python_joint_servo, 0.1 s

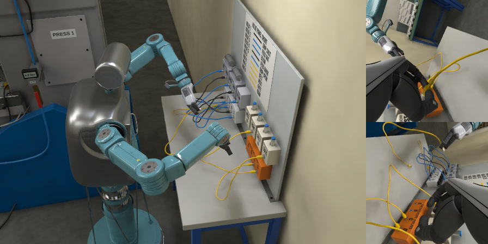R joints 118 64 -101 100 119 -54 -70, 533 -257 266, 50 0 -87, -1 100 0, 12, tips 17 28 106, 18 66 107, 6 43 74. L joints 118 38 -97 120 85 -47 -9, 451 29 262, 47 0 -88, -1 100 0, 3, tips 19 -34 106, 18 -58 107, 7 -46 62. Torso joints 317. Base. Camera 212 -1307 1245, 10 79 -61, 99 -14 -2
right.servo_j([2.058, 1.123, -1.767, 1.748, 2.086, -0.936, -1.229])
right.gripper.move(0.012)
right.move_thumb(0.017, 0.028, 0.106)
right.move_index(0.018, 0.066, 0.107)
right.move_middle(0.006, 0.043, 0.074)
left.servo_j([2.058, 0.663, -1.690, 2.098, 1.483, -0.812, -0.154])
left.gripper.move(0.003)
left.move_thumb(0.019, -0.034, 0.106)
left.move_index(0.018, -0.058, 0.107)
left.move_middle(0.007, -0.046, 0.062)
torso.move(0.317)
base.move(0.000, 0.000, 0.000)

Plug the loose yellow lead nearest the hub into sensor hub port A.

right.servo_j([2.050, 1.126, -1.765, 1.735, 2.097, -0.939, -1.250])
right.move_thumb(0.018, 0.028, 0.106)
left.servo_j([2.057, 0.645, -1.691, 2.084, 1.483, -0.815, -0.151])
left.gripper.move(0.000)
left.move_thumb(0.019, -0.041, 0.103)
left.move_index(0.019, -0.051, 0.103)
base.move(0.011, -0.019, -0.002)
